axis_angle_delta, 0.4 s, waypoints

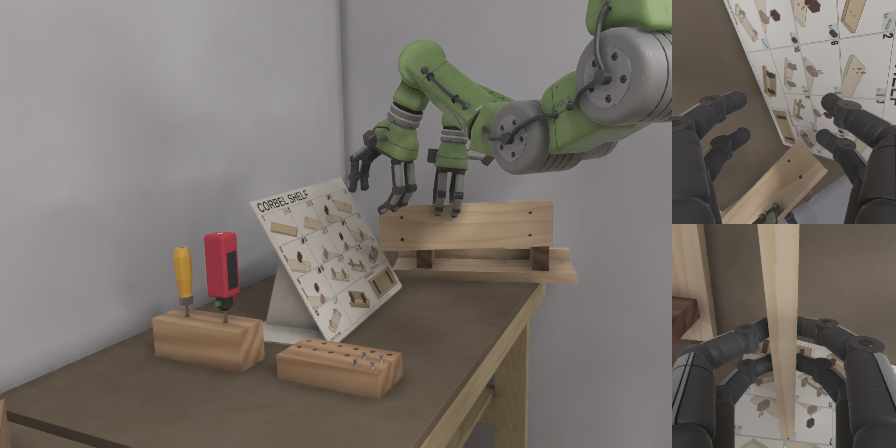R 467 -349 196, 10 7 -99, -42 91 2, 11, tips 18 -14 143, 18 13 144, -18 14 143, -18 -14 144. L 518 -87 264, 44 -10 -89, 87 -22 45, 62, tips 18 39 146, 18 -39 146, -18 -39 147, -18 39 146. Base. Camera 22 981 420, 47 -87 -17, -88 -47 -4

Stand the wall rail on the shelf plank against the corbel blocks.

right position: -0.6 -9.9 -4.1; rotation: -0.06 -0.09 -0.99 9.9; gripper: 0.0; thumb: 0.0 4.7 -3.8; index: 0.0 -5.6 -6.4; middle: 0.0 -5.8 -6.5; ring: 0.0 5.8 -6.6
left position: 1.2 -2.6 4.2; rotation: 0.23 0.97 -0.02 25.0; gripper: 6.2; thumb: 0.0 0.0 0.0; index: 0.0 -0.1 0.0; middle: 0.0 0.0 -0.1; ring: 0.0 0.1 0.0
base: 0.0 0.0 0.0
